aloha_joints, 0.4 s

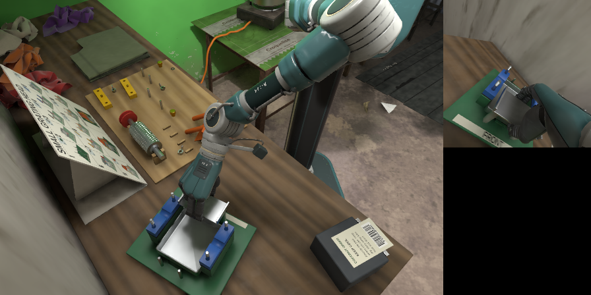R joints 115 0 132 116 146 45 62, 464 -465 885, 10 -8 -99, 82 -56 13, 33, tips 15 22 123, 24 72 125, 7 66 125, -10 43 56, -22 42 51. Torso joints 667. Base. Camera 838 -439 1556, -64 4 -77, 8 100 -2
[2.004, -0.004, 2.302, 2.019, 2.552, 0.779, 1.089, 0.34, 0.015, 0.022, 0.123, 0.024, 0.072, 0.125, 0.007, 0.066, 0.125, -0.010, 0.043, 0.056, -0.022, 0.042, 0.051, 0.667, 0.000, 0.000, 0.000]

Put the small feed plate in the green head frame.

[1.974, -0.001, 2.309, 2.009, 2.578, 0.792, 1.082, 0.19, 0.015, 0.036, 0.121, 0.023, 0.064, 0.123, 0.006, 0.059, 0.123, -0.010, 0.043, 0.055, -0.022, 0.042, 0.051, 0.667, 0.000, 0.000, 0.000]
